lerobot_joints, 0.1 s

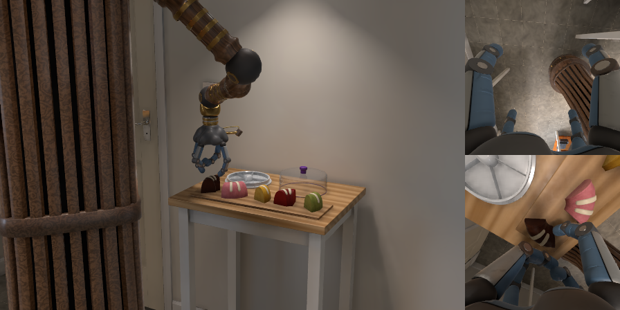R joints -56 -49 54 104 39 -74 -123, 316 -551 89, 0 0 -100, -56 83 0, 0, tips 0 27 140, 42 0 179, 0 34 125, -42 0 179. L joints -80 46 85 97 -46 -98 78, 587 -20 269, 0 0 -100, 0 -100 0, 195, tips 0 110 179, 110 0 179, 0 -110 179, -110 0 179. Torso joints 711. Camera -1621 79 670, 91 -34 -25, -35 -94 0
{"right_j1.pos": -55.7, "right_j2.pos": -49.2, "right_j3.pos": 54.0, "right_j4.pos": 103.9, "right_j5.pos": 39.3, "right_j6.pos": -74.2, "right_j7.pos": -123.1, "right_grip.pos": 0, "right_thumb_x.pos": 0.0, "right_thumb_y.pos": 26.9, "right_thumb_z.pos": 139.6, "right_index_x.pos": 42.3, "right_index_y.pos": 0.0, "right_index_z.pos": 179.1, "right_middle_x.pos": 0.0, "right_middle_y.pos": 33.7, "right_middle_z.pos": 124.5, "right_ring_x.pos": -41.9, "right_ring_y.pos": 0.1, "right_ring_z.pos": 178.6, "left_j1.pos": -80.4, "left_j2.pos": 46.0, "left_j3.pos": 85.4, "left_j4.pos": 97.4, "left_j5.pos": -46.4, "left_j6.pos": -98.4, "left_j7.pos": 78.2, "left_grip.pos": 100, "left_thumb_x.pos": 0.0, "left_thumb_y.pos": 109.7, "left_thumb_z.pos": 178.9, "left_index_x.pos": 109.8, "left_index_y.pos": 0.0, "left_index_z.pos": 178.8, "left_middle_x.pos": 0.0, "left_middle_y.pos": -109.8, "left_middle_z.pos": 178.8, "left_ring_x.pos": -109.8, "left_ring_y.pos": 0.0, "left_ring_z.pos": 178.8, "t1.pos": 711.4}

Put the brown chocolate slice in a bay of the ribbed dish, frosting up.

{"right_j1.pos": -56.1, "right_j2.pos": -48.4, "right_j3.pos": 53.7, "right_j4.pos": 102.1, "right_j5.pos": 39.0, "right_j6.pos": -72.7, "right_j7.pos": -123.6, "right_grip.pos": 0, "right_thumb_x.pos": 0.0, "right_thumb_y.pos": 34.6, "right_thumb_z.pos": 122.6, "right_index_x.pos": 42.6, "right_index_y.pos": 0.0, "right_index_z.pos": 179.2, "right_middle_x.pos": 0.0, "right_middle_y.pos": 34.3, "right_middle_z.pos": 132.0, "right_ring_x.pos": -41.6, "right_ring_y.pos": 0.1, "right_ring_z.pos": 178.4, "left_j1.pos": -80.3, "left_j2.pos": 46.0, "left_j3.pos": 85.4, "left_j4.pos": 97.4, "left_j5.pos": -46.4, "left_j6.pos": -98.4, "left_j7.pos": 78.2, "left_grip.pos": 100, "left_thumb_x.pos": 0.0, "left_thumb_y.pos": 109.7, "left_thumb_z.pos": 178.9, "left_index_x.pos": 109.8, "left_index_y.pos": 0.0, "left_index_z.pos": 178.8, "left_middle_x.pos": 0.0, "left_middle_y.pos": -109.8, "left_middle_z.pos": 178.8, "left_ring_x.pos": -109.8, "left_ring_y.pos": 0.0, "left_ring_z.pos": 178.8, "t1.pos": 711.3}
